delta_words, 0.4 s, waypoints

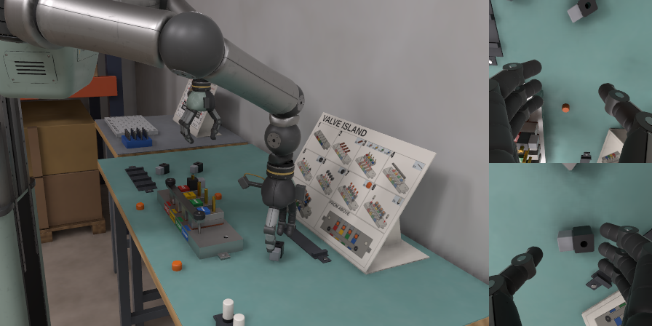R 88 477 899, 0 100 0, 33 0 94, 63, tips 0 -41 145, 23 40 147, 0 40 147, -23 40 147. L -125 380 1377, 0 100 0, 91 0 42, 64, tips 0 42 145, 23 -40 147, 0 -40 147, -23 -40 147. Base. Camera 534, 1 32 95, 100 -4 0

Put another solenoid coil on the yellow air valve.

R right 4 down 27 away 3 tipaway 0 open 1t500500500i500500500m500501500r500500500 L right 1 tipaway 0 open 1t500500500i500500500m500500500r500501500 B500500500
